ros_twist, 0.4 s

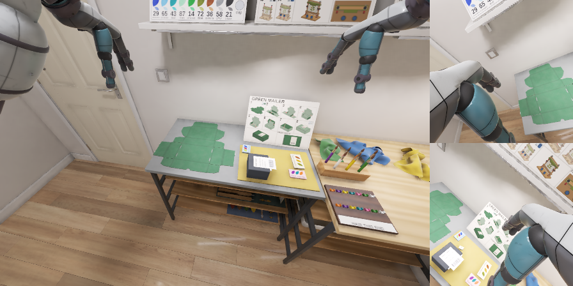R 583 -408 1361, 0 0 -100, 100 0 0, 119, tips 21 -14 152, 30 130 154, 6 130 155. L 663 244 1362, 0 0 -100, -100 0 0, 119, tips 21 14 152, 30 -130 154, 6 -130 154. Base. Camera 149 -7 1523, 74 -6 -67, -8 -100 0

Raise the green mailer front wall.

right_twist: {linear: {x: 0.000, y: 0.000, z: 0.000}, angular: {x: 0.00, y: 0.00, z: 0.00}}
right_gripper: {position: 0.119}
right_thumb: {thumb_x: 0.000, thumb_y: 0.000, thumb_z: 0.000}
right_index: {index_x: 0.000, index_y: 0.000, index_z: 0.000}
right_middle: {middle_x: 0.000, middle_y: 0.000, middle_z: 0.000}
left_twist: {linear: {x: 0.000, y: 0.000, z: 0.000}, angular: {x: 0.00, y: 0.00, z: 0.00}}
left_gripper: {position: 0.119}
left_thumb: {thumb_x: 0.000, thumb_y: 0.000, thumb_z: 0.000}
left_index: {index_x: 0.000, index_y: 0.000, index_z: 0.000}
left_middle: {middle_x: 0.000, middle_y: 0.000, middle_z: 0.000}
cmd_vel: {linear: {x: 0.100, y: 0.144}, angular: {z: -0.126}}
